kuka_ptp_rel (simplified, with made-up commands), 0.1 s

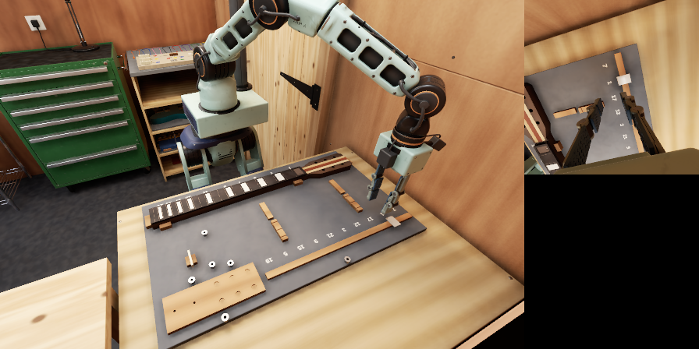R joints -8 53 25 71 -23 62 -52, 598 229 81, -1 0 -100, 100 -6 -1, 41. Torso joints 397. Base. Camera 879 -261 561, -69 35 -64, 46 89 -1

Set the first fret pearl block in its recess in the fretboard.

PTP_REL {A1 -1.07, A2 2.51, A3 -0.24, A4 -3.92, A5 -0.19, A6 1.22, A7 -0.37}
